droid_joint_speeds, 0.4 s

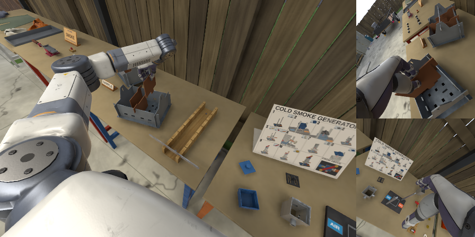R joints -43 80 89 118 93 -98 18, 364 -467 507, 0 0 -100, 100 0 0, 96, tips 15 -12 123, 21 106 124, 4 106 125, -13 107 122, -28 104 102. L joints 77 56 -78 79 45 -106 111, 580 517 271, -1 6 -100, 9 -99 -6, 0, tips 15 -41 124, 20 -55 125, 4 -53 125, -13 -51 121, -27 -51 109. Torso joints 810. Head 33 50. Camera 116 42 717, 54 35 -77, 54 -84 0

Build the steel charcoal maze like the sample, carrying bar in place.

[0.00, 0.00, 0.00, 0.00, 0.00, 0.01, 0.00, 0.00, 0.000, 0.000, 0.000, 0.000, 0.000, 0.000, 0.000, 0.000, 0.000, 0.000, 0.000, 0.000, 0.000, 0.000, 0.000, -0.29, -0.10, -0.03, -0.20, -0.07, 0.29, 0.16, 1.00, 0.000, 0.000, 0.000, 0.000, 0.000, 0.000, 0.000, 0.000, 0.000, 0.000, 0.000, 0.000, 0.000, 0.000, 0.000, 0.001, 0.00, 0.00]
